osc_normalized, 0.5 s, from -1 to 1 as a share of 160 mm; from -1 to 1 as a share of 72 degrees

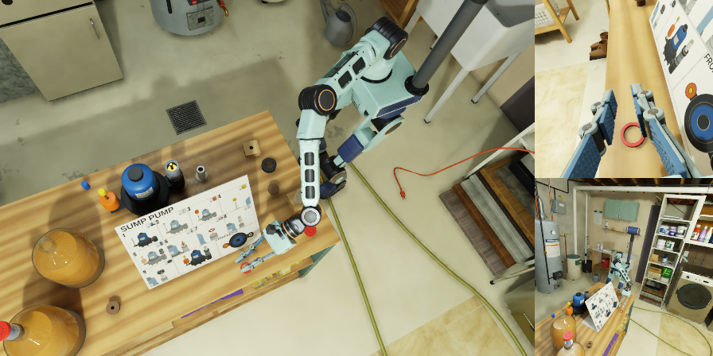R 729 443 84, 85 11 -52, 13 -99 0, 23. Base. Camera 866 676 1388, -24 -34 -91, -91 42 8

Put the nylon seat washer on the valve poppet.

[0.000, 0.000, 0.000, 0.000, 0.000, 0.000, 0.67, 0.001, 0.012, -0.005]
